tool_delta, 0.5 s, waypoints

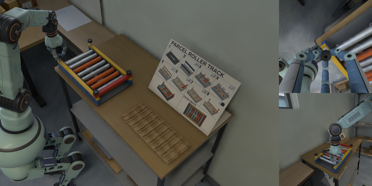R -464 1012 1182, 0 100 0, 91 0 -42, 22, tips 0 -19 147, 18 11 147, -15 9 146. Base. Camera 1108, 0 75 66, 100 0 0

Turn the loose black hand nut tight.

R501498499499501617485t500517492i480486488m517492491 B500500500
